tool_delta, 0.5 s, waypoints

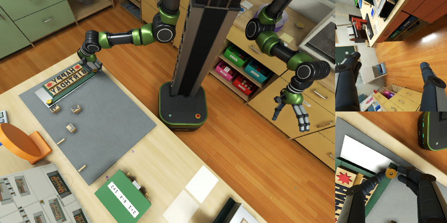R -359 828 631, 2 100 0, 99 -3 -12, 28, tips 0 -23 146, 12 22 146, -12 22 147. L 605 618 250, 15 62 -77, -11 78 61, 126, tips 0 75 145, 12 -74 147, -12 -74 147. Base. Camera 869, 10 91 41, 99 -10 0

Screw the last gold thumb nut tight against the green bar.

R499499503500500496490t500505500i500495500m500495500 L501500500500499500500i500500500m500500500 B500500500
